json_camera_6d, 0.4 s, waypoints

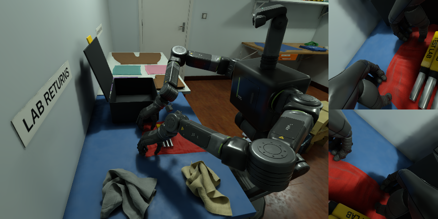R -88 97 891, -5 84 54, -98 6 -19, 33, tips 15 24 124, 21 72 125, 4 73 125, -13 69 122, -27 72 109. L -59 184 757, -6 84 53, 95 22 -24, 32, tips 15 -24 124, 21 -71 125, 4 -72 125, -13 -69 122, -28 -71 109. Base. Camera 577, 5 -84 -53
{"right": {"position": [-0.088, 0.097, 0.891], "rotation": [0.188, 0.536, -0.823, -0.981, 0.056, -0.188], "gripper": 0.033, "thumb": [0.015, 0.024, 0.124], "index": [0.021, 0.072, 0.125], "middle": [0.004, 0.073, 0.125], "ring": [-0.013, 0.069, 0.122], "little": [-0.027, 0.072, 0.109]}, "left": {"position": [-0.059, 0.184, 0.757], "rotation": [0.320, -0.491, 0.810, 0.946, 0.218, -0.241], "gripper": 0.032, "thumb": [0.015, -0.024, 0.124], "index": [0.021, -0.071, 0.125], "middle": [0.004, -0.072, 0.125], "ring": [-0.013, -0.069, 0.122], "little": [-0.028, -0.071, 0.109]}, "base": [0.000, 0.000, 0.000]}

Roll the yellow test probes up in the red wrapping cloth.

{"right": {"position": [-0.087, 0.101, 0.894], "rotation": [0.187, 0.533, -0.825, -0.981, 0.057, -0.185], "gripper": 0.014, "thumb": [0.016, 0.036, 0.122], "index": [0.021, 0.063, 0.124], "middle": [0.004, 0.068, 0.124], "ring": [-0.013, 0.064, 0.122], "little": [-0.027, 0.066, 0.109]}, "left": {"position": [-0.058, 0.188, 0.759], "rotation": [0.322, -0.494, 0.807, 0.945, 0.214, -0.247], "gripper": 0.011, "thumb": [0.016, -0.038, 0.121], "index": [0.021, -0.061, 0.123], "middle": [0.004, -0.067, 0.124], "ring": [-0.013, -0.064, 0.122], "little": [-0.028, -0.066, 0.109]}, "base": [-0.001, 0.000, 0.000]}
